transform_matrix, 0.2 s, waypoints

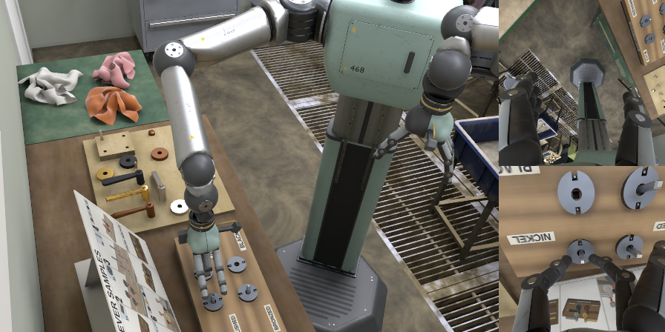R 565 -300 76, 6 5 -100, 79 60 8, 26, tips 0 -25 146, 23 102 130, 0 18 147, -23 101 131. L 395 116 428, 0 0 -100, 0 -100 0, 126, tips 0 76 145, 23 -74 147, 0 -74 147, -23 -74 147. Base. Camera 1307 -10 1160, -71 -18 -68, -31 95 6
right matrix: -0.606 0.793 0.064 0.565 0.796 0.604 0.048 -0.300 0.000 0.080 -0.997 0.076; gripper: 0.026; thumb: 0.000 -0.025 0.146; index: 0.023 0.102 0.130; middle: 0.000 0.018 0.147; ring: -0.023 0.101 0.131
left matrix: 1.000 0.000 -0.003 0.395 0.000 -1.000 0.001 0.116 -0.003 -0.001 -1.000 0.428; gripper: 0.126; thumb: 0.000 0.076 0.145; index: 0.023 -0.074 0.147; middle: 0.000 -0.074 0.147; ring: -0.023 -0.074 0.147
base: 0.000 0.000 0.000

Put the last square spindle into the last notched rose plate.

right matrix: -0.605 0.793 0.064 0.557 0.796 0.603 0.049 -0.312 0.000 0.081 -0.997 0.105; gripper: 0.023; thumb: 0.000 -0.021 0.145; middle: 0.000 0.019 0.147; ring: -0.023 0.103 0.128
left matrix: 1.000 0.000 -0.001 0.395 0.000 -1.000 0.001 0.116 -0.001 -0.001 -1.000 0.428
